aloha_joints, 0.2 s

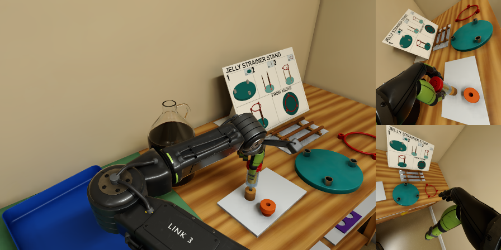R joints 132 29 -85 84 94 -98 55, 479 -113 402, 0 0 -100, 100 0 0, 96, tips 15 -12 123, 21 106 124, 4 106 125, -13 107 122, -28 104 102. L joints 106 68 -99 117 73 -63 42, 485 271 117, 1 0 -100, -98 19 -1, 27, tips 15 -26 124, 25 -68 125, 6 -68 125, -10 -40 62, -21 -39 55. Torso joints 264. Base. Camera -123 326 639, 83 18 -53, 19 -98 -3
[1.856, 1.195, -1.736, 2.035, 1.280, -1.103, 0.739, 0.28, 0.015, -0.026, 0.124, 0.025, -0.068, 0.125, 0.006, -0.068, 0.125, -0.010, -0.040, 0.062, -0.021, -0.039, 0.055, 2.302, 0.505, -1.481, 1.458, 1.633, -1.710, 0.961, 1.00, 0.015, -0.012, 0.123, 0.021, 0.106, 0.124, 0.004, 0.106, 0.125, -0.013, 0.107, 0.122, -0.028, 0.104, 0.102, 0.264, 0.000, 0.000, 0.000]

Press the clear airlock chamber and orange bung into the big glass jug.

[1.880, 1.194, -1.713, 2.100, 1.286, -1.156, 0.796, 0.13, 0.019, -0.064, 0.107, 0.021, -0.047, 0.118, 0.006, -0.049, 0.117, -0.010, -0.040, 0.059, -0.020, -0.039, 0.054, 2.303, 0.505, -1.481, 1.458, 1.633, -1.710, 0.962, 1.00, 0.015, -0.012, 0.123, 0.021, 0.106, 0.124, 0.004, 0.106, 0.125, -0.013, 0.107, 0.122, -0.028, 0.104, 0.102, 0.264, 0.000, 0.000, 0.000]
